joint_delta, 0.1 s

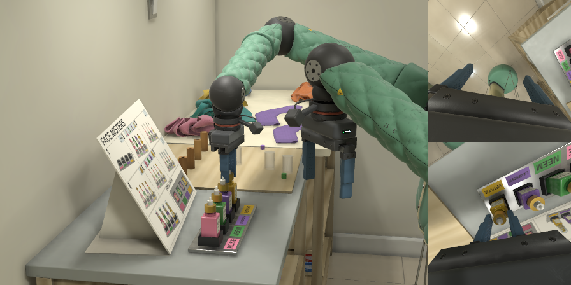R joints 111 22 -103 110 106 -79 -83, 647 79 100, 0 0 -100, 22 98 0, 34. L joints 110 98 -76 134 113 -116 76, 395 518 236, 0 0 -100, 57 -82 0, 110. Torso joints 493. Camera 370 1767 642, 18 -95 -26, -98 -18 -1

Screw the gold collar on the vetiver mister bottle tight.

R501501499503497502504466
